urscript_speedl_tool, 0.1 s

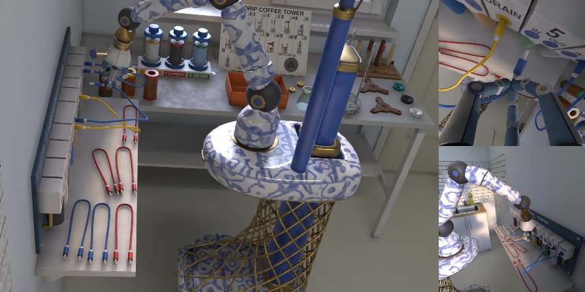R -223 1045 1688, -21 98 -5, -1 5 100, 2, tips 0 -12 144, 6 6 143, -6 5 142. Base. Camera 1253, 9 59 80, 99 -14 0

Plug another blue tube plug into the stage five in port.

speedl(in_tool([0.016, -0.004, 0.039, -0.09, -0.03, -0.09]), a=5)
rq_move(255)
set_thumb([0.000, 0.000, 0.000])
set_index([0.000, 0.000, 0.000])
set_middle([0.000, 0.000, 0.000])
set_base([0.000, 0.000, 0.00])
